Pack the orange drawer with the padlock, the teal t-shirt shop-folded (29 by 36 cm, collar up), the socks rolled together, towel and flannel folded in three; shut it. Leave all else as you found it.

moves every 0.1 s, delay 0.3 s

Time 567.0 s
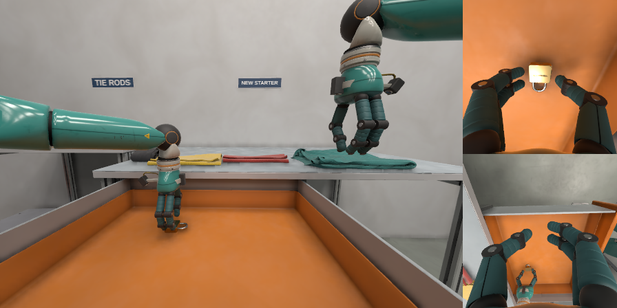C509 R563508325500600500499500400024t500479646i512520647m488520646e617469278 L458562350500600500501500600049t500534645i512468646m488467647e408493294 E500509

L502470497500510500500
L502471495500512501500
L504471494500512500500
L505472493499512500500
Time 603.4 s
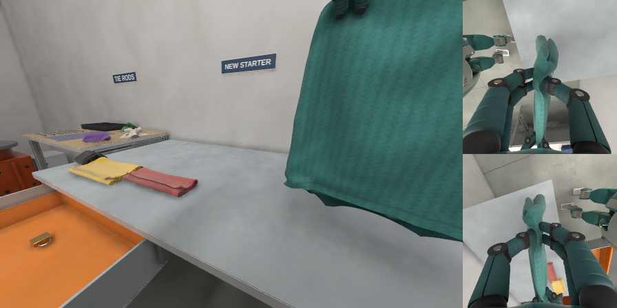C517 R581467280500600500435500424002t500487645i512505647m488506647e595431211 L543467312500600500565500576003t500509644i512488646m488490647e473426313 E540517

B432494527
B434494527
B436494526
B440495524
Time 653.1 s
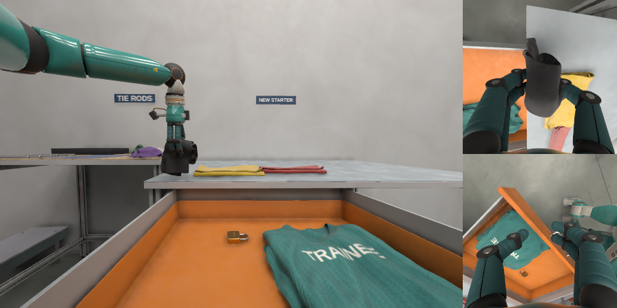C503 R582505259500600499442500418036t500473645i512526646m488526647e629472208 L458505376499598519498480598023t500525646i512485647m488485647e401454317 E534503

L513505485502500499500
L514508486502500500500
L515514487502500500500
L515520488502500500500
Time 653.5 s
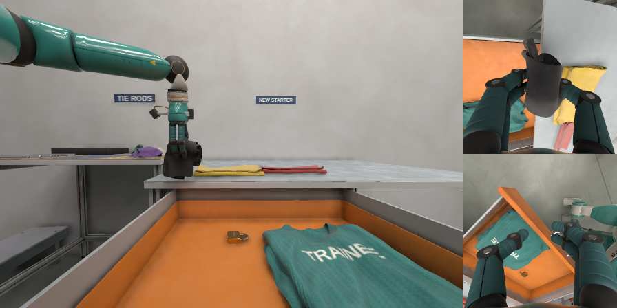C503 R582505259500600499442500418036t500473645i512526646m488526647e629472208 L463506368500598522498478598023t500525646i512485647m488485647e400453315 E534503

L514524490502500500500
L513526492503500500500
L511526494503500500500
L507526496502500500500
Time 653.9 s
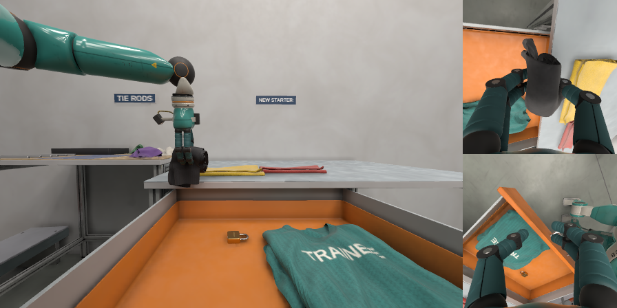C503 R582505259500600499442500418036t500473645i512526646m488526647e629472208 L470515362500597526498474597023t500525646i512485647m488485647e401456318 E534503

L505525499
L503525500
L503526500e505506505
L502526500e503506504
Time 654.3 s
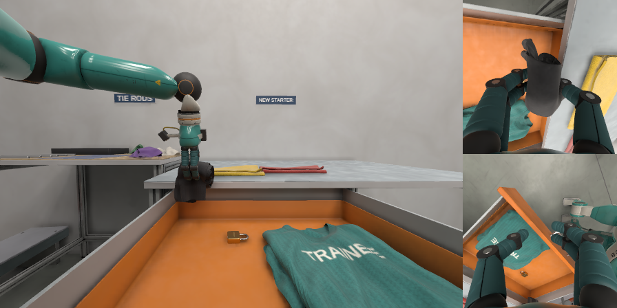C503 R582505259500600499442500418036t500473645i512526646m488526647e629472208 L474526361499596529498471596023t500525646i512485647m488485647e403461321 E534503

L502524500
L501523500
L501518501
L500513500
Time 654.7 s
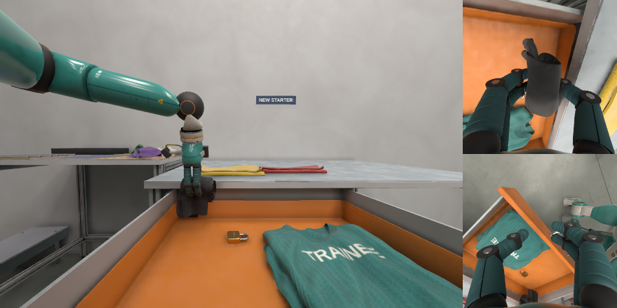C503 R582505259500600499442500418036t500473645i512526646m488526647e629472208 L475536360500596529498471596023t500525646i512485647m488485647e405465323 E534503

L500506500
L500501500
hold
hold
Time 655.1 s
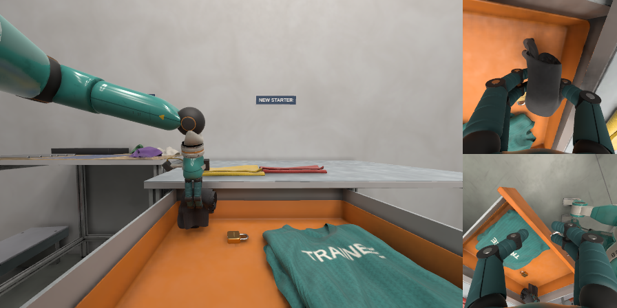C503 R582505259500600499442500418036t500473645i512526646m488526647e629472208 L475544361499596529498471596023t500525646i512485647m488485647e406467324 E534503

hold
hold
hold
L500502500
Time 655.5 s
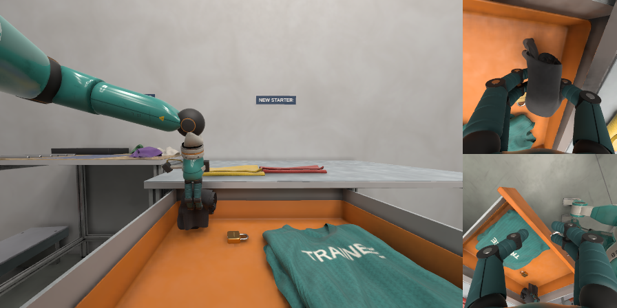C503 R582505259500600499442500418036t500473645i512526646m488526647e629472208 L475544361499596529498471596023t500525646i512485647m488485647e406467324 E534503

L500504500501500500500
L500507499
L500509498
L500509498
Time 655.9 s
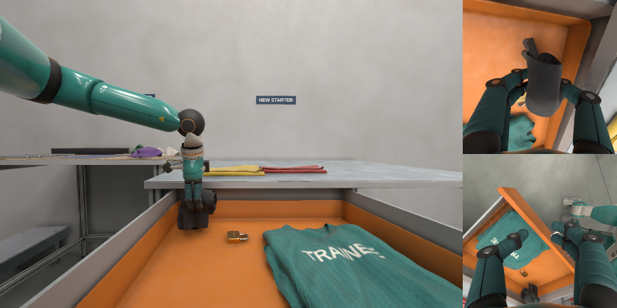C503 R582505259500600499442500418036t500473645i512526646m488526647e629472208 L475544361499596529498470596023t500525646i512485647m488485647e406468324 E534503

L501509497498500500500
L501509495497500500500
L500509494498500500500
L500509493498500500500
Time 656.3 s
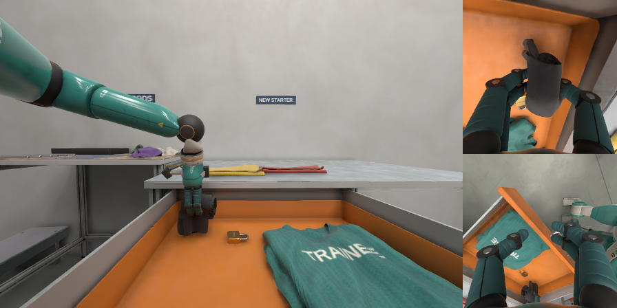C503 R582505259500600499442500418036t500473645i512526646m488526647e629472208 L475548359499596529498471596023t500525646i512485647m488485647e406470324 E534503

L500509493497500500500
L501509494496500500500
L501509496496500500500
L500509496495500499500
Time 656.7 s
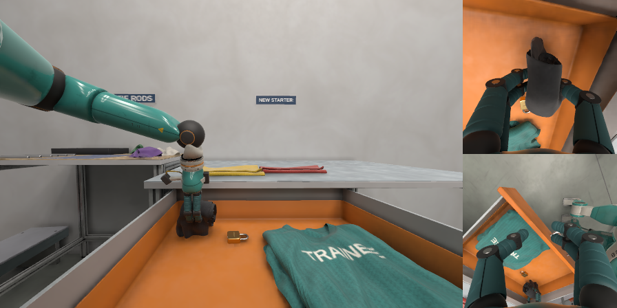C503 R582505259500600499442500418036t500473645i512526646m488526647e629472208 L475552357499597525498475597023t500525646i512485647m488485647e406472325 E534503

L500509496495500499500
L500510497495500500500
L500509497496500500500
L500507498497500500500
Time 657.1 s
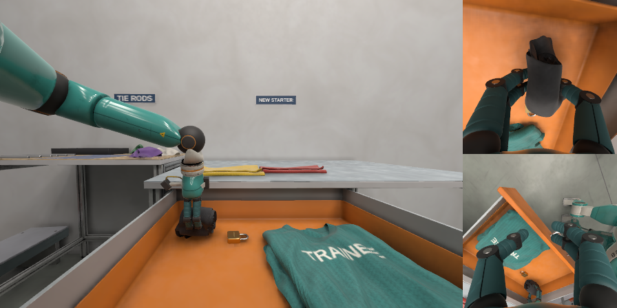C503 R582505259500600500442500418036t500473645i512526646m488526647e629472208 L475557354500598518498482598023t500525646i512485647m488485647e407474325 E534503

L500504499498501500500
L500502499
L500501500499500500500
L500500500
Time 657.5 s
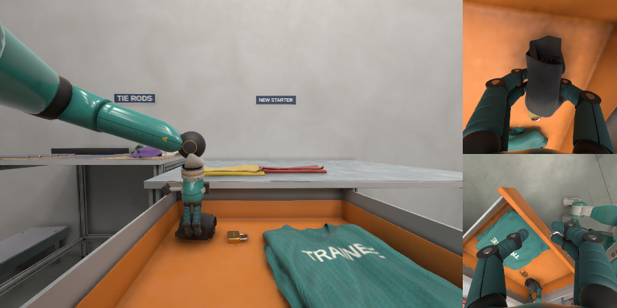C503 R582505259500600499442500418036t500473645i512526646m488526647e629472208 L475560353500599513499487599023t500525646i512485647m488485647e408475326 E534503

hold
hold
hold
L500500502
L500501503
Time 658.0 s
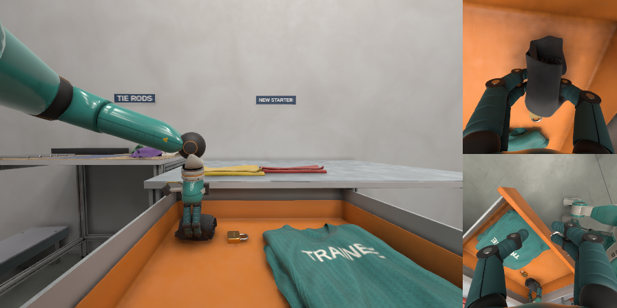C503 R582505259500600499442500418036t500473645i512526646m488526647e629472208 L475560353500599512499488599023t500525646i512485647m488485647e408476326 E534503

L500501503
L500501503
L500500503
L500500504
L500501504500499500500
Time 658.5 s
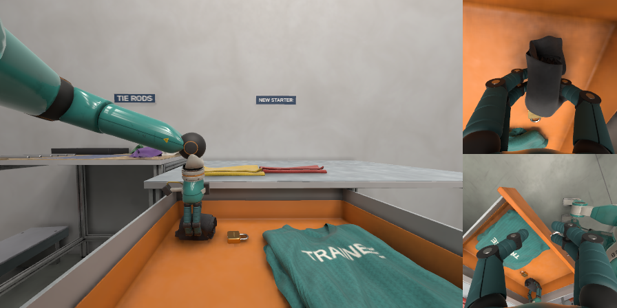C503 R582505259500600499442500418036t500473645i512526646m488526647e629472208 L475560354500599512499488599023t500525646i512485647m488485647e408476326 E534503

L500501503
hold
L500500501
hold
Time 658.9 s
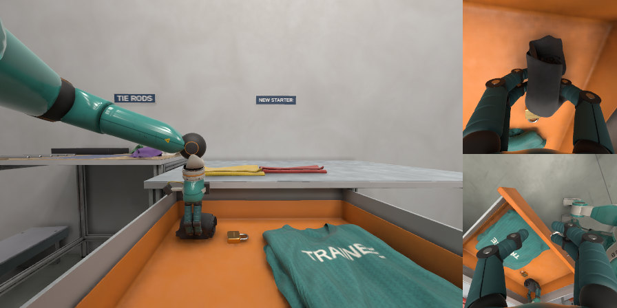C503 R582505259500600499442500418036t500473645i512526646m488526647e629472208 L475561356500599512498488599023t500525646i512485647m488485647e408476326 E534503

hold
Lt500499500m500501500
Lt500507501i500491501m500491501
Lt500522501i500472502m500472502
Lt500531500i500461500m500466501
Lt500526499i500468499m500468499
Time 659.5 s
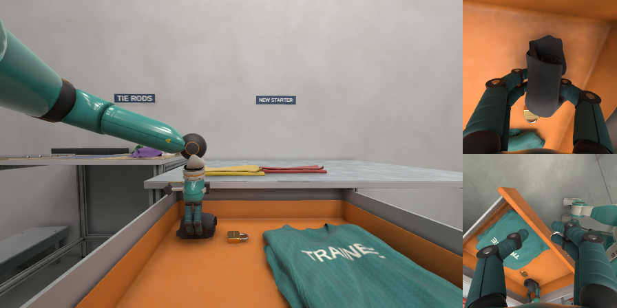C503 R582505259500600499442500418036t500473645i512526646m488526647e629472208 L475561356500599512498488599026t500526646i512484647m488484647e408477326 E534503

Li500480497m500479497
Lm500489498
Li500497499
Li500499500
